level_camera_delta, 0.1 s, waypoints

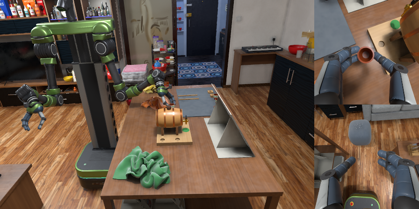R -750 591 985, 4 73 -68, -100 2 -4, 52, tips 0 -35 146, 12 34 147, -12 34 147. L 61 637 1266, 50 82 -27, -48 0 -88, 29, tips 0 23 145, 12 -24 146, -12 -24 147. Base. Camera 1552, -3 44 90, 100 6 0

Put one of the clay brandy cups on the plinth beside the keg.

R500500500500499500501t500500500i500500500m500500500 L423513457499517501486t500491497i500507498m500507498 B500500500
